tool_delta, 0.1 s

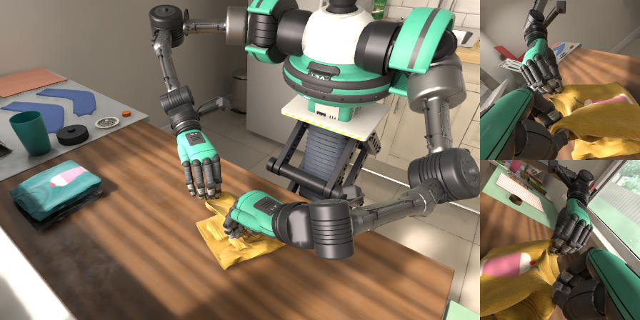R -59 444 514, 14 94 -31, 40 -34 -85, 0, tips 17 47 121, 18 60 126, 4 54 124, -12 51 122, -28 53 109. L 20 449 409, -23 94 26, 63 34 -70, 0, tips 17 -46 121, 19 -61 126, 3 -58 125, -13 -53 122, -28 -55 109. Base. Camera 563, 0 58 82, 100 0 0

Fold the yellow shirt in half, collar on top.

R500501501500500500500t502521489i501479492m501493497r500500500l500500500 L501502499500500500500t501481490i500519493m501508496r500500500l500500500 B500500500
